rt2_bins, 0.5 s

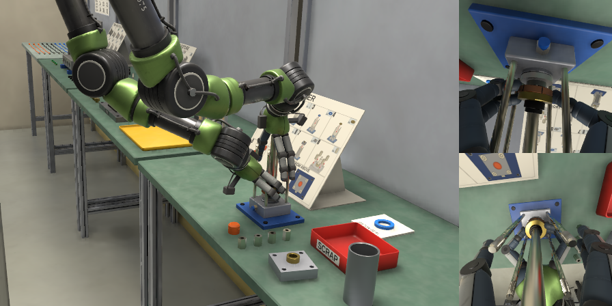R 580 8 137, 2 1 -100, 0 -100 -1, 126, tips 0 -75 146, 12 74 146, -12 74 146. L 586 8 65, 73 0 -68, -4 100 -4, 39, tips 0 29 128, 12 -27 130, -12 -27 130. Base. Camera -93 -1102 569, 42 85 -30, 90 -43 4

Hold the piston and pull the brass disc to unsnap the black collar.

0 128 128 128 128 128 128 0 128 128 128 128 128 128 128 128 128 128 128 132 128 128 128 206 128 128 128 128 128 128 128 129 127 128 128 128
